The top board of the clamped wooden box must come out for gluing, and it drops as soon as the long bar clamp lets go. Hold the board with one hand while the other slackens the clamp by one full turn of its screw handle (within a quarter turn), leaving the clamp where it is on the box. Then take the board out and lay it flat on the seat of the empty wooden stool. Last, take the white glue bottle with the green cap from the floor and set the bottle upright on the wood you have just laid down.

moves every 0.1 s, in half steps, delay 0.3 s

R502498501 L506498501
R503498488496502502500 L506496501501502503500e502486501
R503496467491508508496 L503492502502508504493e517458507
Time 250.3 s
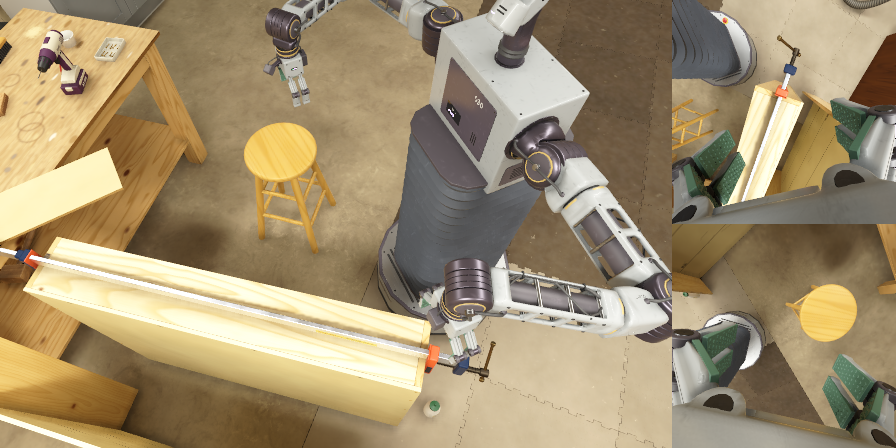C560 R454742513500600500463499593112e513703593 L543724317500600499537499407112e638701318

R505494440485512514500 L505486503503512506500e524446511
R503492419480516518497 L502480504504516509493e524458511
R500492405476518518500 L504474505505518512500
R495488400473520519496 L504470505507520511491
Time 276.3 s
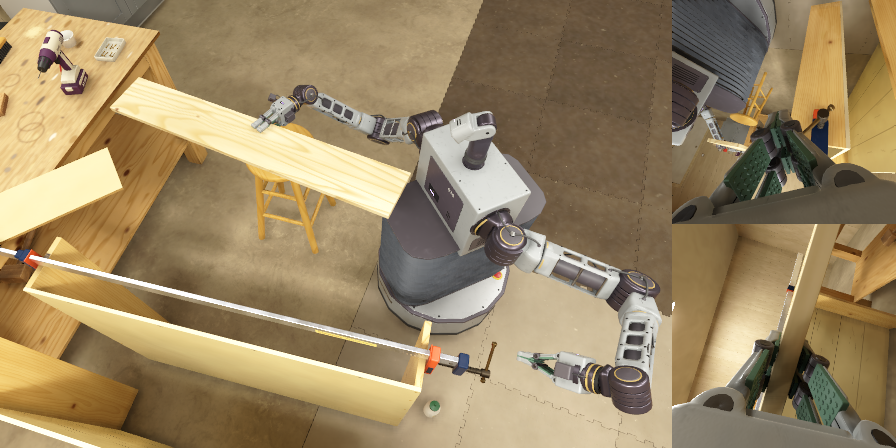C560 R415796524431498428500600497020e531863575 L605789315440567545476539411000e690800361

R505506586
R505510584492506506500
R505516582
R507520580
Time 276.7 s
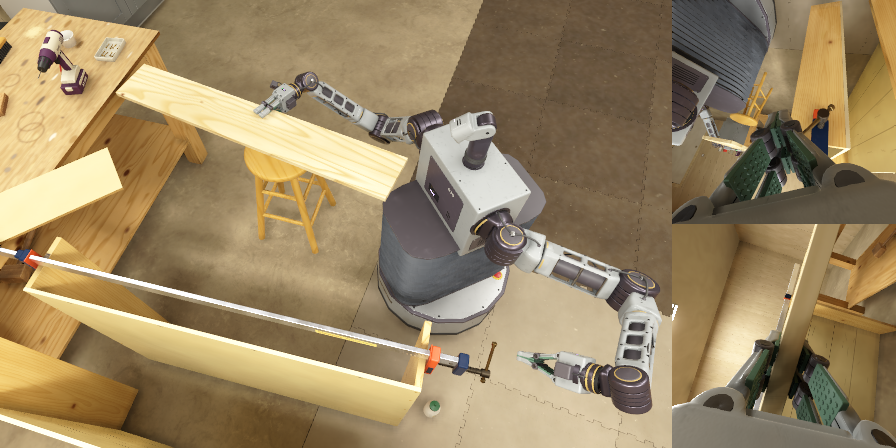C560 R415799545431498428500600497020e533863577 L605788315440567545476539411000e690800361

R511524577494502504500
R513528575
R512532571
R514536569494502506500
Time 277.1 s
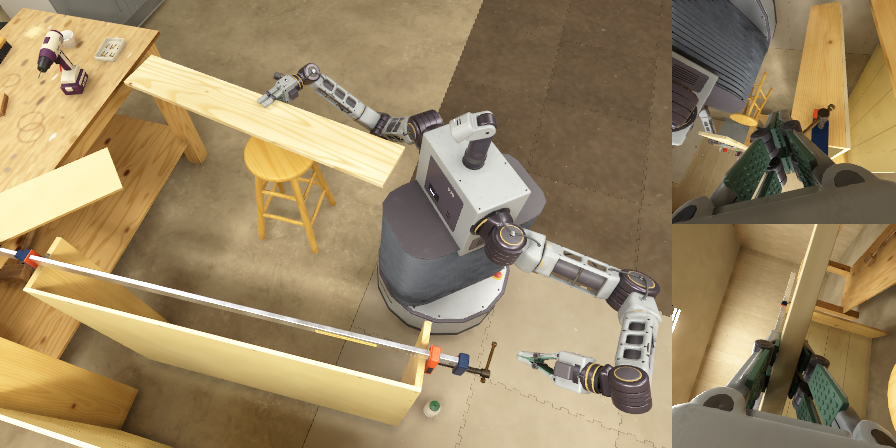C560 R416805563430497429499600497020e535863577 L605788316440567545476539411000e690800361

R518540565
R522542561494500504500
R524546557494500504500
R527548552
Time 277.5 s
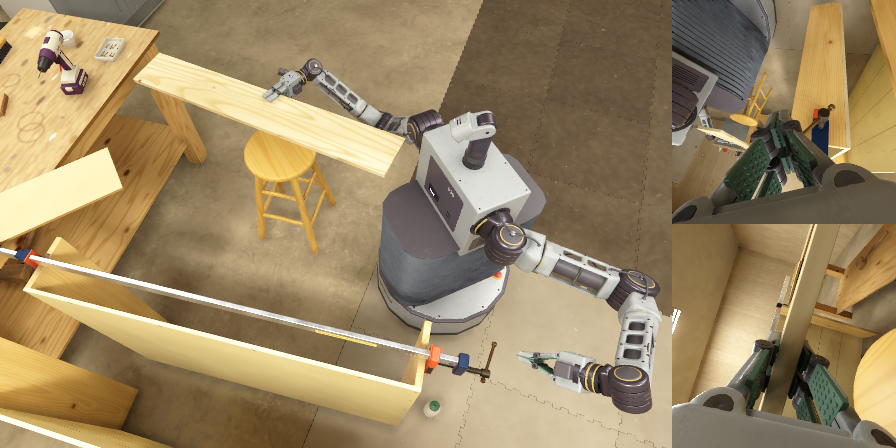C560 R419815579430497428500600497020e536863578 L605788316440567545476539411000e690800361

R533550546494492506500
R537552542495490508500
R540552536
R544550527495492508500
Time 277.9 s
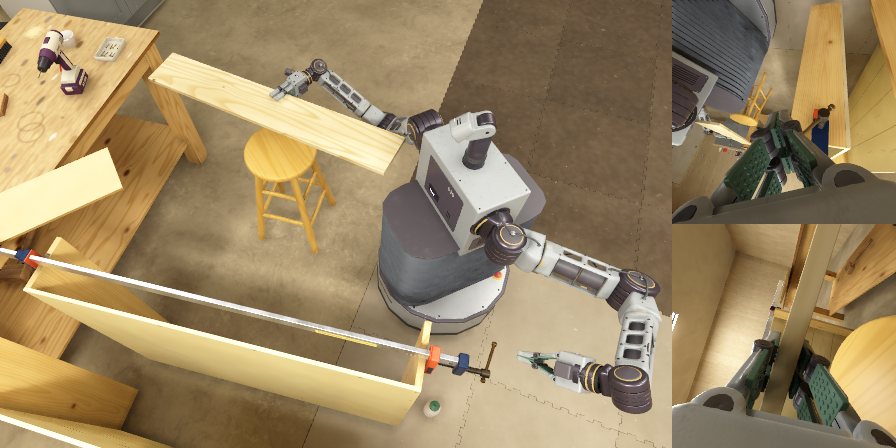C560 R422826590429498430501600497021e540865578 L605788316440567545476539411000e690800361

R547546517e509516485
R547542511494494506500
R546536503
R546526497494494506500
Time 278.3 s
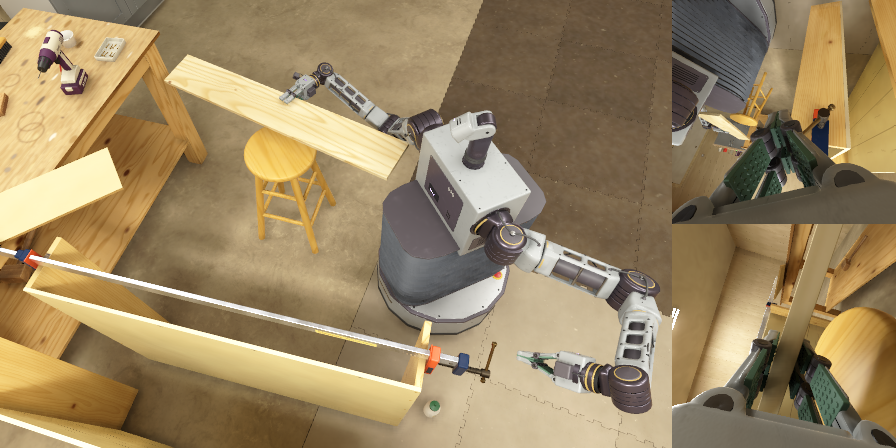C560 R430840599431498428500600497024e544866578 L605788316440567545476539411000e690800361

R544518491
R539512490492492506500
R533508488492492506500
R527502488
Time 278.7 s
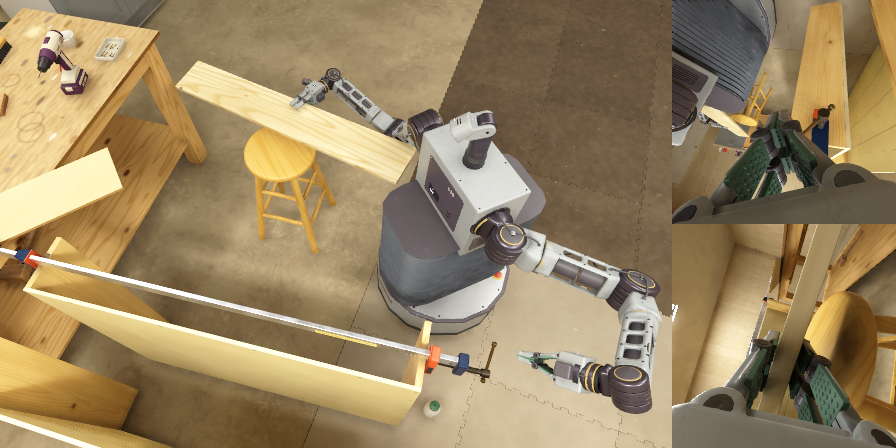C560 R440852602432498427500600497024e550870575 L605788316440567545476539411000e690799361

R519496491
hold
R506486496
hold
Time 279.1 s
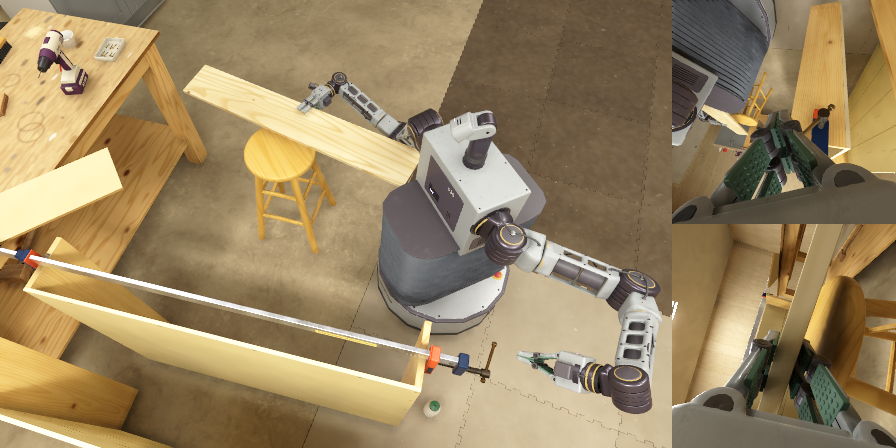C560 R446856600433498426500600497024e555873572 L605788316440567545476539411000e690799361

R504486498
hold
L504500496
L506502494
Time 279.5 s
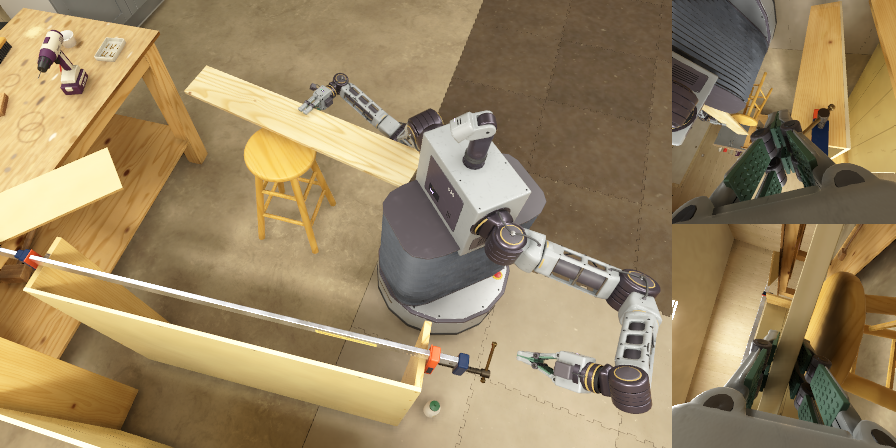C560 R448857599433498425500600497024e556874572 L605788316440567545476539411000e690799361

L506502494
hold
hold
hold
R498488502
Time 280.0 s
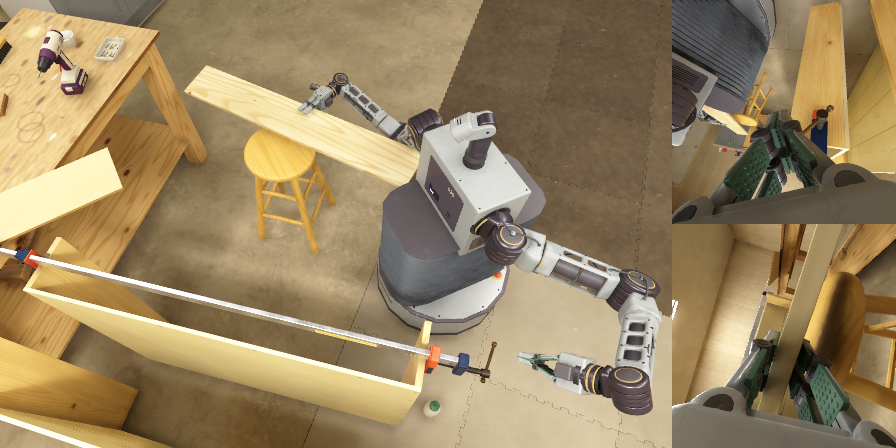C560 R448857599433498425500600497024e556874572 L605789315440567545476539411000e690799361

R492488506494498506500
R485486511494502506500
R479486513493504508500
R471486520493510508500
R465486522493514508500
R461486524495518508500
